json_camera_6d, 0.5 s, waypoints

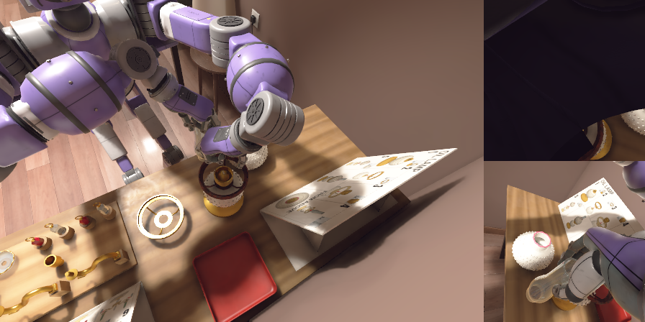R -109 -87 592, -7 52 85, 99 11 1, 29, tips 15 23 124, 24 68 125, 7 68 125, -10 43 56. L -38 -5 536, 4 50 86, 94 27 -20, 60, tips 15 -10 124, 24 -84 125, 6 -85 125, -10 -40 66. Camera 672, 7 -52 -85
{"right": {"position": [-0.109, -0.087, 0.592], "rotation": [0.090, -0.849, 0.521, 0.994, 0.111, 0.009], "gripper": 0.029, "thumb": [0.015, 0.023, 0.124], "index": [0.024, 0.068, 0.125], "middle": [0.007, 0.068, 0.125], "ring": [-0.010, 0.043, 0.056]}, "left": {"position": [-0.038, -0.005, 0.536], "rotation": [0.334, -0.821, 0.462, 0.942, 0.271, -0.199], "gripper": 0.060, "thumb": [0.015, -0.010, 0.124], "index": [0.024, -0.084, 0.125], "middle": [0.006, -0.085, 0.125], "ring": [-0.010, -0.040, 0.066]}}

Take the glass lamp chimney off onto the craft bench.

{"right": {"position": [-0.112, -0.055, 0.645], "rotation": [0.090, -0.850, 0.519, 0.994, 0.111, 0.009], "gripper": 0.015, "thumb": [0.017, 0.047, 0.117], "index": [0.022, 0.057, 0.122], "middle": [0.006, 0.056, 0.120], "ring": [-0.010, 0.043, 0.056]}, "left": {"position": [-0.045, 0.019, 0.548], "rotation": [0.555, -0.694, 0.458, 0.828, 0.407, -0.386], "gripper": 0.060, "thumb": [0.015, -0.009, 0.124], "index": [0.024, -0.084, 0.125], "middle": [0.006, -0.085, 0.125], "ring": [-0.010, -0.040, 0.067]}}
